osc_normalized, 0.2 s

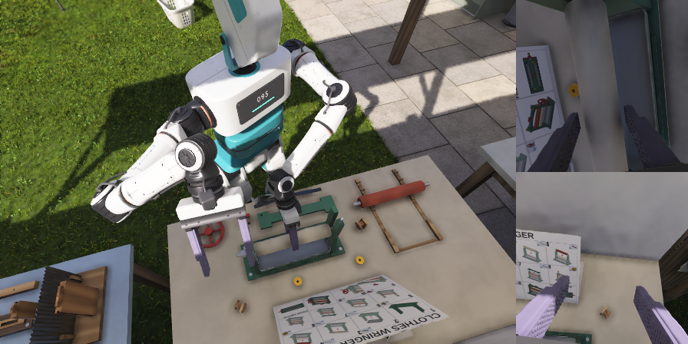R 482 -402 453, 53 -31 -79, -50 -86 0, 89. L 470 -181 123, 39 -20 -90, -80 42 -43, 61. Base. Camera 656 -399 1017, -46 30 -84, 66 75 -9

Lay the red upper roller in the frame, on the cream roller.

[0.000, 0.000, 0.000, 0.000, 0.000, 0.000, -0.39, -0.068, 0.036, 0.144, 0.001, 0.013, 0.001, 0.04, 0.000, 0.000, 0.000]
